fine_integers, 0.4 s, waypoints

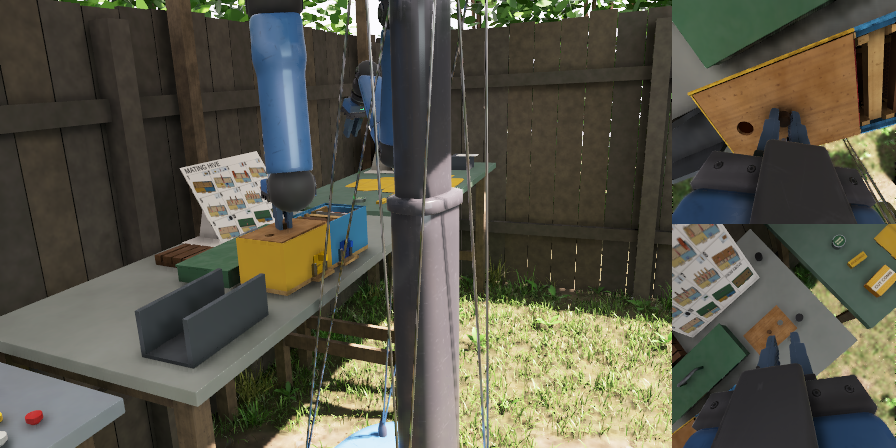R 448 -433 343, 51 -16 -85, -31 -95 0, 19. L 282 54 156, 7 -5 -100, -34 -94 2, 16. Base. Camera -750 987 505, 65 -72 -25, -75 -66 -6
44750,-43349,34284,29019,-4647,8374,1936,28236,5419,15638,30581,-5327,1151,1644,0,0,0

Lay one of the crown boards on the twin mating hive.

44807,-43313,34271,29018,-4646,8362,1936,28115,5278,15145,30742,-5369,1403,116,10,-1,1
